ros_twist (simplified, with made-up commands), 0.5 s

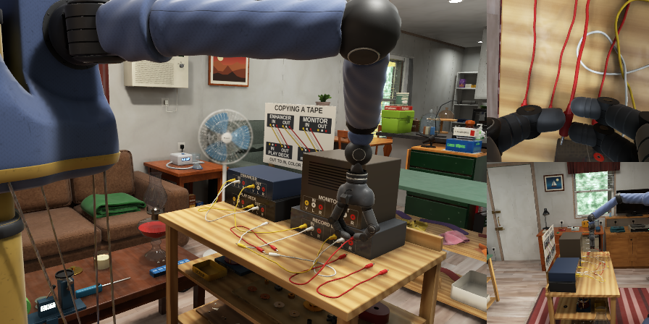R 650 -632 898, 1 -1 -100, 10 100 -1, 4, tips 0 -14 158, 15 12 160, -15 12 160. Base. Camera -414 -1041 1319, 77 61 -18, 62 -78 3

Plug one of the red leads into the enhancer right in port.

twist: {linear: {x: -0.014, y: -0.016, z: 0.232}, angular: {x: 0.07, y: -0.02, z: -0.01}}
gripper: {position: 0.000}
thumb: {thumb_x: 0.000, thumb_y: 0.006, thumb_z: -0.003}
index: {index_x: 0.000, index_y: -0.006, index_z: -0.002}
middle: {middle_x: 0.000, middle_y: -0.005, middle_z: -0.003}
cmd_vel: {linear: {x: 0.000, y: 0.000}, angular: {z: 0.002}}
